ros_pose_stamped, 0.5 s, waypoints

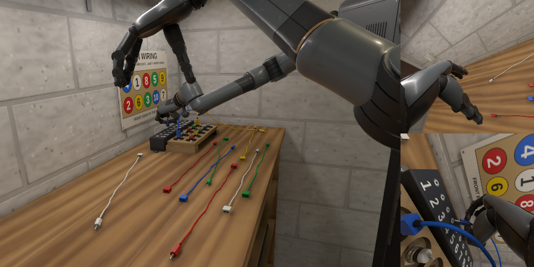R 629 -544 946, 2 -60 -80, 97 -18 15, 0, tips 17 34 107, 25 55 109, 6 45 64, -14 43 56. L 587 151 1189, 0 0 -100, -100 0 0, 96, tips 17 13 122, 29 -106 123, 6 -107 125, -18 -107 121. Base. Camera 530 670 1226, -3 -96 -27, -100 4 -2
right_pose: {position: {x: 0.6291, y: -0.5445, z: 0.9456}, orientation: {x: 0.743, y: 0.590, z: -0.190, w: 0.252}}
right_gripper: {position: 0.0001}
right_thumb: {thumb_x: 0.0167, thumb_y: 0.0337, thumb_z: 0.1073}
right_index: {index_x: 0.0247, index_y: 0.0555, index_z: 0.1089}
right_middle: {middle_x: 0.0056, middle_y: 0.0450, middle_z: 0.0635}
right_ring: {ring_x: -0.0136, ring_y: 0.0430, ring_z: 0.0564}
left_pose: {position: {x: 0.5866, y: 0.1515, z: 1.1892}, orientation: {x: 0.707, y: -0.707, z: 0.000, w: 0.000}}
left_gripper: {position: 0.0960}
left_thumb: {thumb_x: 0.0169, thumb_y: 0.0126, thumb_z: 0.1220}
left_index: {index_x: 0.0291, index_y: -0.1060, index_z: 0.1235}
left_middle: {middle_x: 0.0056, middle_y: -0.1069, middle_z: 0.1246}
left_ring: {ring_x: -0.0180, ring_y: -0.1070, ring_z: 0.1210}
base: {forward: 0.0000, left: 0.0000, turn_left: 0.000}

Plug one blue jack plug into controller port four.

right_pose: {position: {x: 0.6306, y: -0.5465, z: 0.9421}, orientation: {x: 0.734, y: 0.571, z: -0.217, w: 0.297}}
right_gripper: {position: 0.0005}
right_thumb: {thumb_x: 0.0187, thumb_y: 0.0406, thumb_z: 0.1044}
right_index: {index_x: 0.0237, index_y: 0.0493, index_z: 0.1049}
right_middle: {middle_x: 0.0056, middle_y: 0.0448, middle_z: 0.0641}
right_ring: {ring_x: -0.0134, ring_y: 0.0426, ring_z: 0.0566}
left_pose: {position: {x: 0.5868, y: 0.1517, z: 1.1891}, orientation: {x: 0.707, y: -0.707, z: 0.000, w: 0.000}}
